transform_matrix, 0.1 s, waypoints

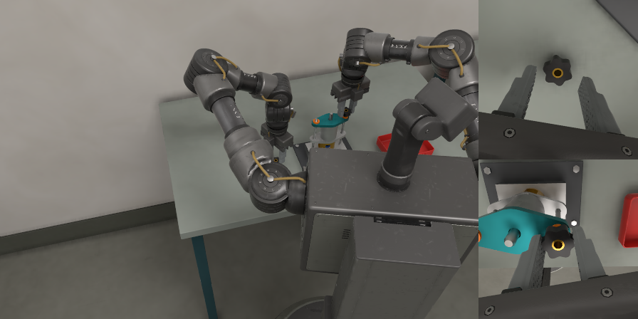R 528 48 197, 0 0 -100, 53 -85 0, 32. L 450 266 47, 0 0 -100, -70 -72 0, 48. Base. Camera -578 223 1172, 66 11 -74, 12 -99 -4
right matrix: 0.845 0.535 -0.001 0.528 0.535 -0.845 -0.002 0.048 -0.002 0.001 -1.000 0.197; gripper: 0.032
left matrix: 0.716 -0.698 -0.001 0.450 -0.698 -0.716 -0.003 0.266 0.001 0.002 -1.000 0.047; gripper: 0.048
base: 0.000 0.000 0.000

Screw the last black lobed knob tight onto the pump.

right matrix: 0.983 -0.183 -0.002 0.529 -0.183 -0.983 -0.001 0.049 -0.002 0.002 -1.000 0.196; gripper: 0.023
left matrix: 0.705 -0.710 0.001 0.451 -0.710 -0.705 -0.001 0.266 0.002 0.000 -1.000 0.047
base: 0.000 0.000 -0.001
